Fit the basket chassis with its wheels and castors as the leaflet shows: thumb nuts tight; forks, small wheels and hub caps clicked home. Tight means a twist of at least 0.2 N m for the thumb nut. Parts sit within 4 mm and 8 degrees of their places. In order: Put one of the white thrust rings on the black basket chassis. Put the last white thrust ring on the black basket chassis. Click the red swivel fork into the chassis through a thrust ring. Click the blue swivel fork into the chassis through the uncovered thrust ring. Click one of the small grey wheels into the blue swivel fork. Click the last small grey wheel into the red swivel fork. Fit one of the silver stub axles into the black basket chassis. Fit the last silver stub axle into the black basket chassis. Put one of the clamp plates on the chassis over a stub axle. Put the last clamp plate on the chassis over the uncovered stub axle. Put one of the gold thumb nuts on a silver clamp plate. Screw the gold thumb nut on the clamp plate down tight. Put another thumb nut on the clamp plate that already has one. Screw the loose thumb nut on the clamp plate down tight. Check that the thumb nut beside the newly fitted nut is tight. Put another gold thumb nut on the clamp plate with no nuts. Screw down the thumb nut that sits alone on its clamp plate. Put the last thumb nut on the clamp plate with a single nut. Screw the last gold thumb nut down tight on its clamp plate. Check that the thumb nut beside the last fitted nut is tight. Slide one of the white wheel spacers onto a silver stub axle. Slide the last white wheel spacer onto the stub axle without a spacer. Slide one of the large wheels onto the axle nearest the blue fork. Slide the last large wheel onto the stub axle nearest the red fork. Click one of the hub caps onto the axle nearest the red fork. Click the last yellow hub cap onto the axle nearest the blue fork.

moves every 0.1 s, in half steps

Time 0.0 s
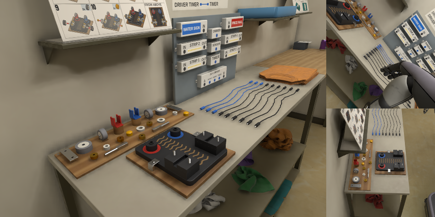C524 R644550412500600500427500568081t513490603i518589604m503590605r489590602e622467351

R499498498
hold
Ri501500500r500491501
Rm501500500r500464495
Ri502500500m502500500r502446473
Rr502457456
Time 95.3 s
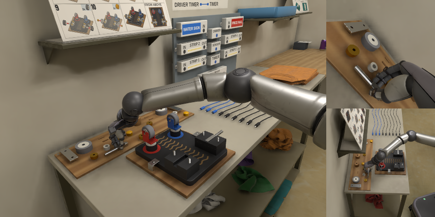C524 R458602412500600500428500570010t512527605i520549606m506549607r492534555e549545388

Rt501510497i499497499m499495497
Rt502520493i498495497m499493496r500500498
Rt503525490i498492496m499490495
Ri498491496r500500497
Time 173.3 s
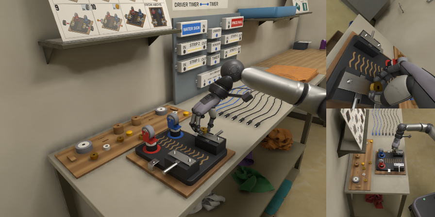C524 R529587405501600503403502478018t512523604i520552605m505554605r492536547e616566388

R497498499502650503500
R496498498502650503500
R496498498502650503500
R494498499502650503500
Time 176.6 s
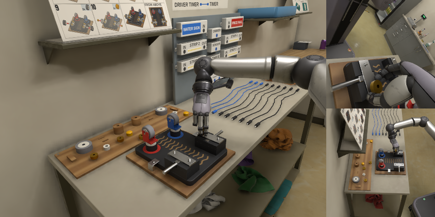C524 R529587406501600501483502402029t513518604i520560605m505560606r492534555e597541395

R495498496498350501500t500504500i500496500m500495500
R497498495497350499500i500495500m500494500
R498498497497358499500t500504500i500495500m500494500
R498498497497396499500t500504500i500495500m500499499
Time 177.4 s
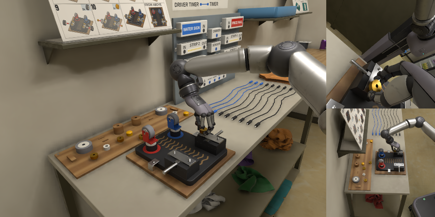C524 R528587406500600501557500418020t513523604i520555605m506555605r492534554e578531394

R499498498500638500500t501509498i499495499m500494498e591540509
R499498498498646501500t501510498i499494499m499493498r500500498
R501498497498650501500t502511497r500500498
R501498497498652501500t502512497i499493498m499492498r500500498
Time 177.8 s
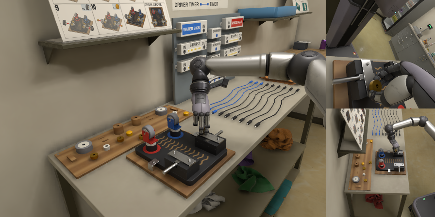C524 R529587406501600502476502403019t512524604i520555606m505555606r492534551e594538395

R498498497497650502500t502511497m500492497r500500498
R497498495498650504500m500491497r500500498e601646467
R498498497498650504500t503511497r500500498
R499498498499652503500
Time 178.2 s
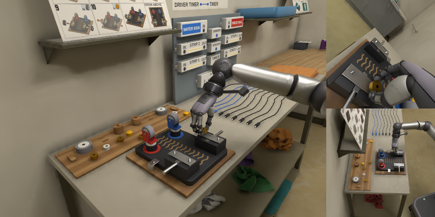C524 R528587406501600501419501441018t512523604i520553605m505554605r492534549e610558392

R499496498499652503500
R499496498501652504500t504512497m500494498r500501499
R501496497501652504500e526534475
R501496497501652504500
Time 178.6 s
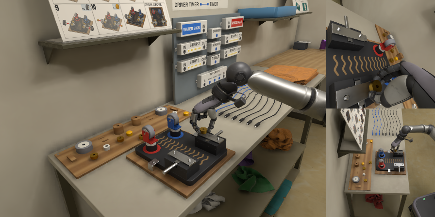C524 R529587406502600500404502527018t512523604i521554605m504554605r492535548e618568386

R498496497502650503500
R498496497502650503500i498494498m501493497r499501499
R498496497504650502500
R498498497504650502500
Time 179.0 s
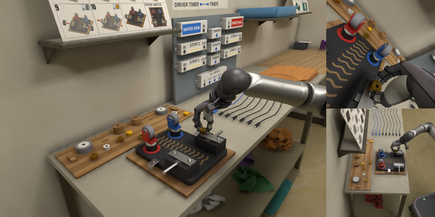C524 R529587406501600498453502588019t513523604i520554605m505555605r491536547e614562389

R498496497504644502500
R498496497506606501500
R498496497506564501500
hold
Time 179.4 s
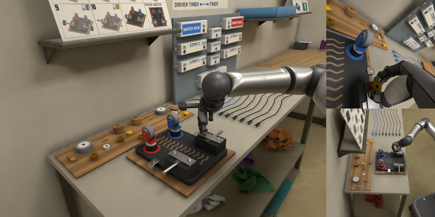C524 R529587406500600499504501600019t513523604i520554605m506555605r491536547e603547395

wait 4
Rt502509498i499495499m499494498
Rt501503500i500498500m500498500
R498498497t500499500i500501500m500501500
Rt500498500i500502500m501502500
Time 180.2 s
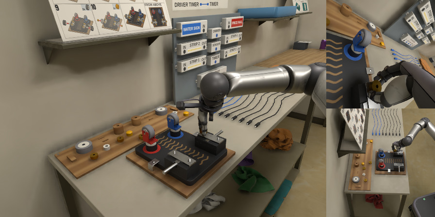C524 R529587406499600500509500600020t512523605i520555606m505555606r491536547e602546395

Rt500497500i500503500m500503500
Rt500497500i500503500m500503500
hold
Ri500502500m500502500r500499503
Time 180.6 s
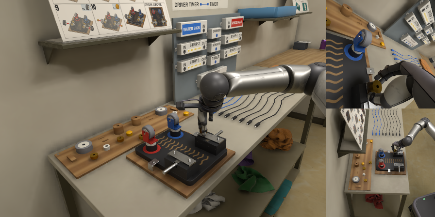C524 R528587406500600500508500600027t512519604i520558606m506559606r491536547e601546395

Rm500501499r500499504
Rr500500505
R499498498500492500500r501499505
R499498498499454498500r501499504
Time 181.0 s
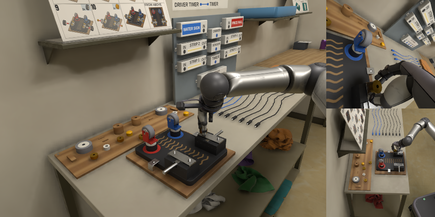C524 R528587406500600500506500600029t512519604i520560606m506560605r491534553e602546395

R499498498499412498500r500499503
R501498497500378500500
R502498499501362502500r500500501
R502498499504354502500e564614449
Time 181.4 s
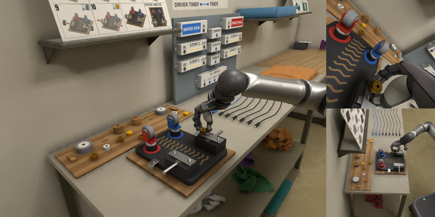C524 R528587405501600498447502585029t512519604i520560606m506560605r491534555e613560391

R500498500504352502500
R500498500504350502500
R498498501502350503500
R498498501502350503500e485492510
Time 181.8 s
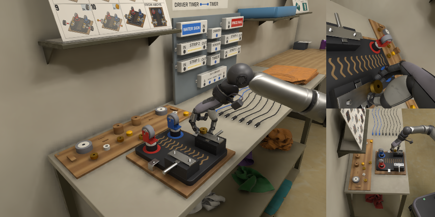C524 R529587405502600499405502530029t512519604i520560606m506560605r492534555e618570386

R497496499501350504500
R497496499501350504500
R497496499499350503500
R499496498499352503500
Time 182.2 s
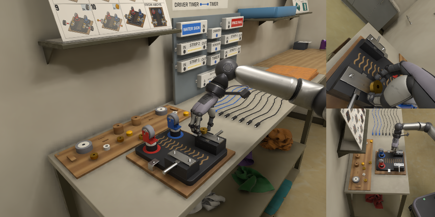C524 R529587406502600500412501452029t512519604i520560606m506560605r492534555e612561391

R500494500499352503500
R500494500499352503500
R497494499499352503500
R495496496498350501500
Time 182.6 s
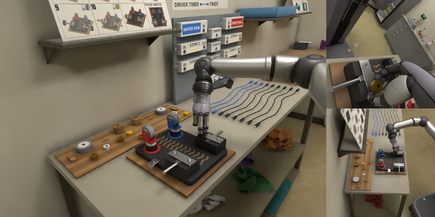C524 R529587406501600501482502402029t512519604i520560606m506560605r492534555e597540395

R495498496498350501500t501504500i500495500m500496500
R495498496497350499500t501505500i500494500
R497498495497358499500t500505500i500494500m500495500
R498498497497396499500t500505500i500496500m500495500e447486493
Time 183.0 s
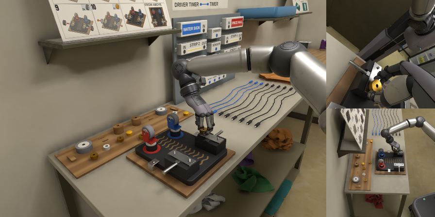C524 R528587406500600501550501413022t513522605i520556606m506556605r492534555e580531394

R501498497499446498500t500499500i500498499m500495500
R502498499500518500500t500503499i499495499m500500499
R500498500500578500500t500509498i499493498m500498499r500500498
R500498500500620500500t501514496i499491498m500496498
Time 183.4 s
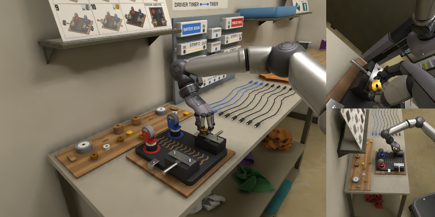C524 R528587406500600501550501414019t511523604i520555606m506555605r492534554e579531394

R500498500500640500500r500500497
R501498497500646500500t503513496i499491497m499494498
R501498497498648501500t504512497i498490497r500500498
R499498496498650501500r500500498
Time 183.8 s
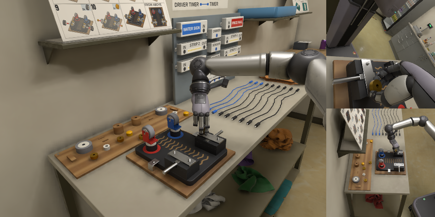C524 R529587406501600502476502403018t511524604i521555606m505555605r492534552e593537395

R498498494497650502500t505512497r500500498
R497498495498650504500e600654469
R497498495498650504500r500500498
R499498498499652503500
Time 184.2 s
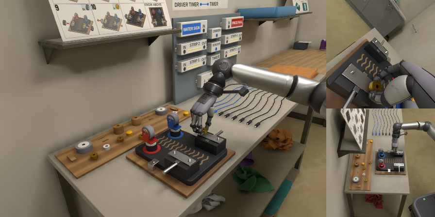C524 R528587406501600500414501449018t511523604i520553606m505553605r492534549e610559392

R501496497499652503500
R501496497502652503500t505514496i499492498m500496499r500501498
R501496497502650503500
R501496497502650503500
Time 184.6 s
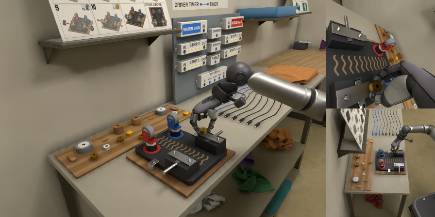C524 R529587406502600499404502528018t511524604i520554606m505554605r492535547e618569386

R498496497502650503500e490474514
R498496497502650503500t506513496m500495498r500501500
R498496497504650502500
R498498497504650502500
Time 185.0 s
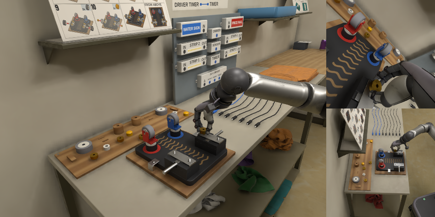C524 R529587406501600498453503588018t512524604i521554606m505554605r492536547e614562389

R497496495506644501500
R498496497506606501500
R496496498507564500500
R496496498504528499500
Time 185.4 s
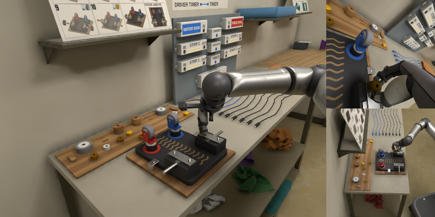C524 R529587406500600500506500600018t512524604i521554606m505554605r492536547e603547395

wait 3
Rt504510498i498492498m500496499
R496498498t501503499i499497499m500499499
Rt500499500i500501500m500501500
Rt500498500i500502500m500502500
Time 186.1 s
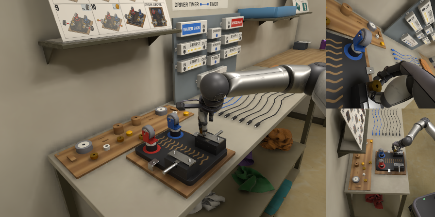C524 R529587406500600500508500600020t511523604i520555606m505555605r492536547e601546395

Rt501497500i500503500m500503500
Rt501496500i500504500m500504500
Ri500505499m500504500r500499504
Rt501499500i500503499
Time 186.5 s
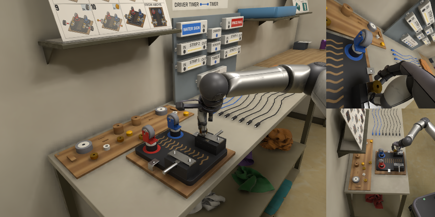C524 R528587406500600500508500600028t512519604i520560606m505559605r492536548e601545395

Rr500499505
Rr500499504
R501498497500492500500i500499500r500499504
R501498497500456500500
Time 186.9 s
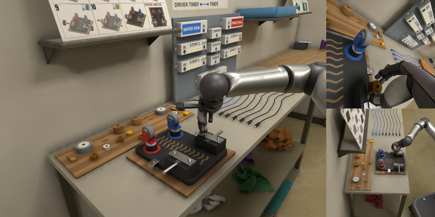C524 R528587406500600500507500600029t513519604i520561605m505560605r492534554e601546395

R501498497500412500500
R500500500500378500500
R500498500501360502500
R500498500503354501500
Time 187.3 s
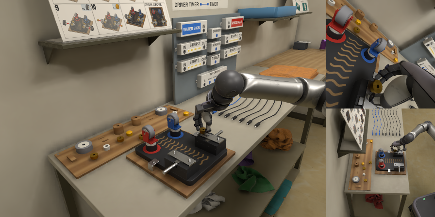C524 R528587406501600498455502589029t513519604i520560605m505560605r492534555e613560391

R500498500504352502500e541584457
R500498500504352502500
R500498500502350503500
R498498501502350503500
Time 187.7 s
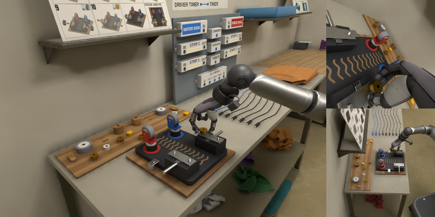C524 R529587406502600499405502530029t513519604i520560605m505560605r492534555e618570386

R497496499501350504500e468466527
R497496499499350503500
R497496499499350503500
R500496500499350503500
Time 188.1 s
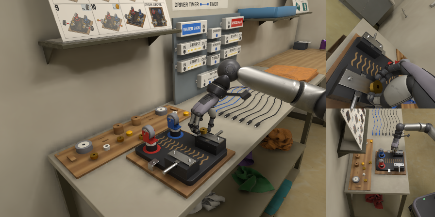C524 R528587406502600500412502452029t513519604i520560605m505561605r492534555e612562391

R500494500499352503500
R500494500499352503500
R496494498499352503500
R495496496497352502500e374418506
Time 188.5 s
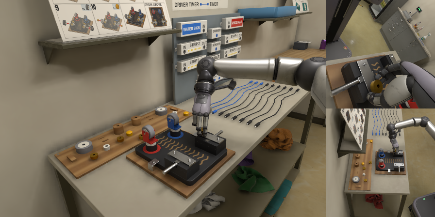C524 R529587406501600501473502404029t513519604i520560605m505561605r492534555e597540395

R495498496497350502500t500503500i500496500m501496500
R497498495497350499500t500504500i500495500m501495500
R497498495497358499500t500504500i500495500m500495500
R498498497499396498500t500504500i500495500m500495500
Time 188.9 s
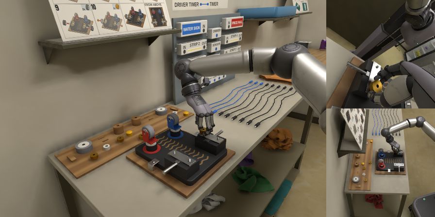C524 R528587406500600501550501413022t513522604i520556605m506556605r492534555e580532395

R498498497499446498500t500499500i500499500m500495500
R501498497500518500500t499500500i499498500m500499500
R502498499500578500500t500505499i499496499m500498499
R500498500501620502500t501510497i499494498m500496497r500500498
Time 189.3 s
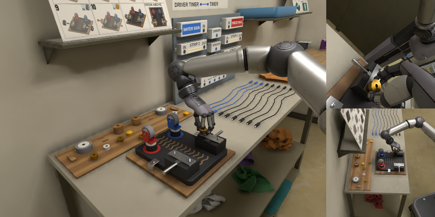C524 R528587406500600500557500418021t512522604i520555606m505554606r492534555e578531394

R500498500500640500500t501509498m500496498
R501498497498646501500t502509498m499495498r500500497
R501498497498650501500t503510498i499494499
R501498497498650501500t503511497i499493498m500494497r500500498
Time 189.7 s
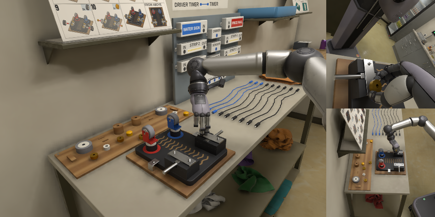C524 R528587406500600502486502401019t511524604i520555605m505554605r492534552e594537395

R499498496497650502500r500500498
R497498495498650504500r500500498e600654469
R497498495498650504500t504510498r500500498
R499496496499652503500
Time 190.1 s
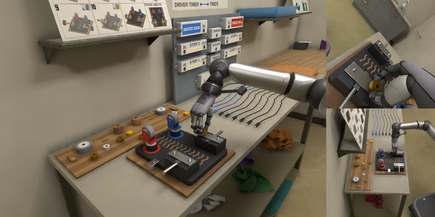C524 R528587406501600501419502441018t511523604i520553605m506553604r492534550e610558392

R501496497499652503500t505512497i499495499m499495499r500501498
R501496497501652504500
R501496497501652504500e529532475
R499496496501652504500
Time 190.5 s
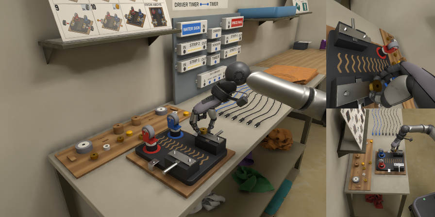C524 R529587406502600500400502507018t511523604i520554605m505554605r492535548e618569386

R498496497502650503500t505511497i499493498r500501499
R498496497502650503500
R497496495505650504500
R497496495505650504500
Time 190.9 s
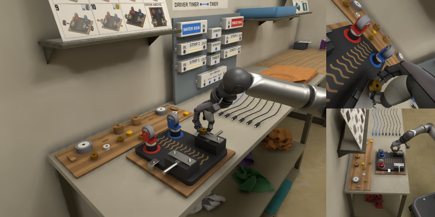C524 R529587406501600498444503583018t512524604i520555605m505554605r492536547e615562389

R497496495506644501500
R496496498506606501500
R496496498506564501500
hold
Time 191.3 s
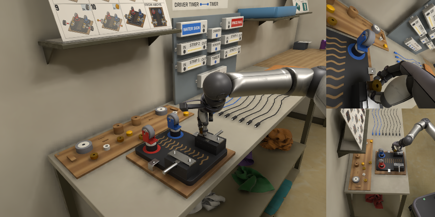C524 R529587406500600499500501600018t512524604i520555605m505554605r492536547e603547395

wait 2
R496496498
hold
Rt503509498i499494498m500496498
Rt501503500i500498500m500499500
Rt500499500i500501500m500501500
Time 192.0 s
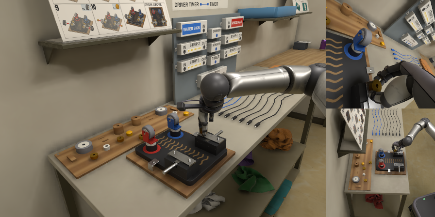C524 R529587406500600500508500600020t512523604i520555606m505554605r492536547e602546395

R496498498t500498500i500502500m500502500
Rt501497500i500503500m500503500
Rt501497500i500504500m500503500
Ri500503500m500503500
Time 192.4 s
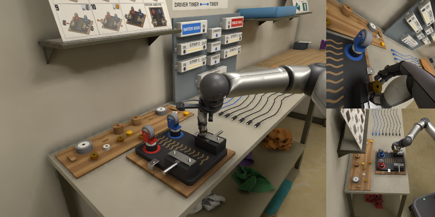C524 R528587406500600500508500600026t512520604i520559606m505558605r492536547e601546395

Rt500499500i500502500m500503500r500499502
R501498497499492498500r500499504
R501498497499456498500r500499504
R499498498500412500500r500499505
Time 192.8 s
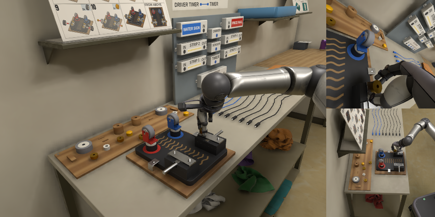C524 R528587406500600500502500600029t512519604i520560606m505560605r492535550e603547395

R499498498500378500500r500499504
R502498499501360502500r500499503e582630449
R502498499503354501500r500500502
R500498500504352502500m501500500
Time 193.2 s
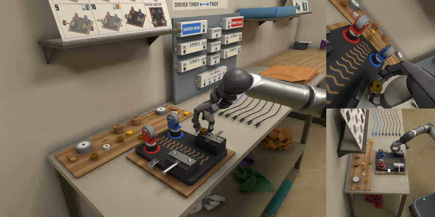C524 R529587406501600498431502572029t512519604i520560606m505560605r492534555e615565389

R498498501504352502500
R498498501502350503500e506522491
R498498501502350503500
R497496499501350504500
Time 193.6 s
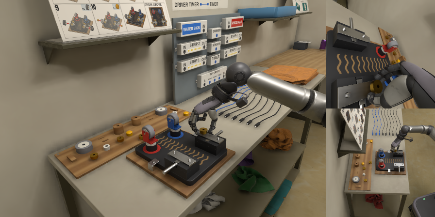C524 R529587406502600500400502501029t512519604i520560606m506560605r492534555e617570386

R499496498501350504500
R499496498499350503500
R499496498499350503500
R497494499499352503500
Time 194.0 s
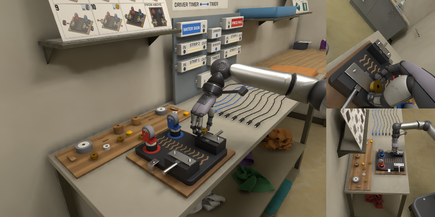C524 R529587406502600501430502428029t512519604i520560606m506560605r492534555e609557392

R497494499499352503500
R497494499498352501500
R496496498498350501500
R495498496498350501500t500504500i500495500m500495500e379440500
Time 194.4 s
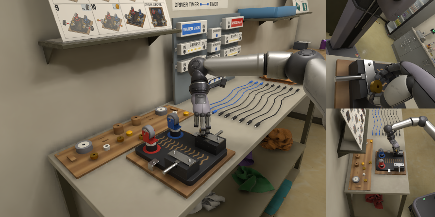C524 R529587406501600502503502400029t512519604i520560606m506560605r492534555e592537395

R495498496497350499500t500505500i500494500m500494500
R497498495497358499500i500494500m500494500
R498498497497396499500t500504500i500495499m500500499
R499498496497446499500t500502499i499497499m500498499
